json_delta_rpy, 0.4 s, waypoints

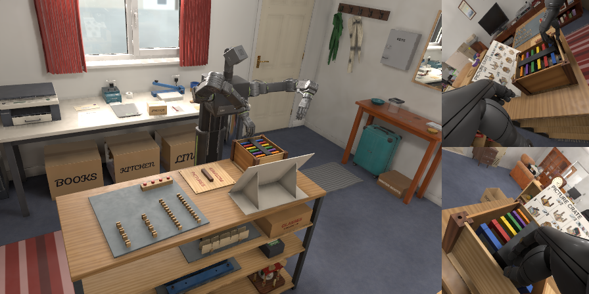R 359 9 184, -1 0 -100, 97 24 -1, 10, tips 13 28 105, 18 52 105, 4 50 105, -11 48 102, -23 48 92. L 433 340 298, 0 0 -100, -52 85 0, 81, tips 13 10 103, 18 -89 104, 3 -90 105, -11 -90 102, -24 -88 86. Base. Camera 1796 -1124 1079, -73 48 -48, 50 86 9

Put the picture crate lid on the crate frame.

{"right": {"position": {"x": 63.8, "y": -83.2, "z": 9.4}, "rotation": {"roll": 0.1, "pitch": -0.2, "yaw": 18.0}, "grip": 0.17, "thumb": {"thumb_x": -0.1, "thumb_y": -3.2, "thumb_z": 0.0}, "index": {"index_x": 0.0, "index_y": 1.2, "index_z": 0.0}, "middle": {"middle_x": 0.0, "middle_y": 4.1, "middle_z": 0.3}, "ring": {"ring_x": 1.0, "ring_y": 6.3, "ring_z": 0.0}, "little": {"little_x": 0.1, "little_y": 7.3, "little_z": 0.0}}, "left": {"position": {"x": 0.9, "y": -1.4, "z": 0.0}, "rotation": {"roll": 0.1, "pitch": 0.1, "yaw": 0.0}}, "base": {"forward": 0.0, "left": 0.1, "turn_left": 0.0}}
